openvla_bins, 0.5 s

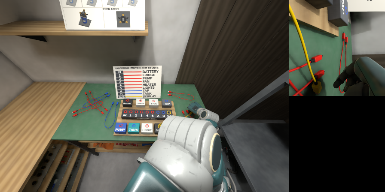R 396 116 777, 48 24 84, -61 -60 52, 11, tips 15 28 124, 15 65 125, 6 44 74, -10 40 66, -22 39 60. Base. Head -54 49. Camera 1520, 0 -65 -76

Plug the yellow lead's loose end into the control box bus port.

125 142 139 100 99 146 33 128 128 128 128 128 128 128 128 128 128 128 128 128 128 128 128 128 128 128 128
